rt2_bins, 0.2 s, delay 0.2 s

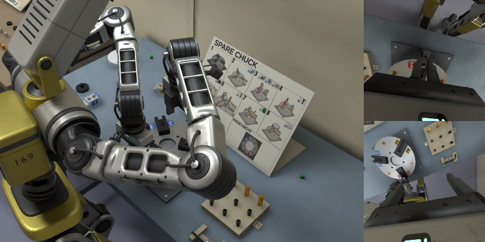R 300 -220 318, 0 0 -100, 0 -100 0, 110. L 226 -82 112, -1 0 -100, -17 99 0, 14. Base. Camera -135 -853 1032, 41 61 -68, 82 -57 -1

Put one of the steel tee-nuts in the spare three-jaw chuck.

0 128 128 128 128 128 128 0 131 129 128 128 128 128 255 128 128 128
